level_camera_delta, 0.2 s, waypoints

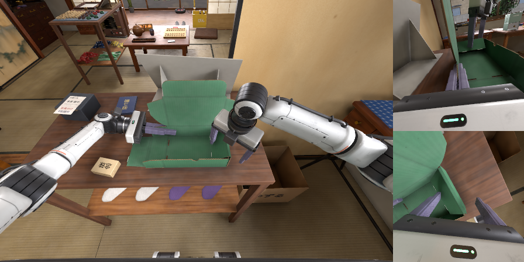R 110 468 306, -2 98 17, 80 12 -59, 111. L -94 480 404, 98 20 2, 2 1 -100, 3. Base. Head 0 50. Camera 1276, 0 77 64, 100 0 0

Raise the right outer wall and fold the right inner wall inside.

R507500498500483495460 L498501501501499500498 B500500500 E499500
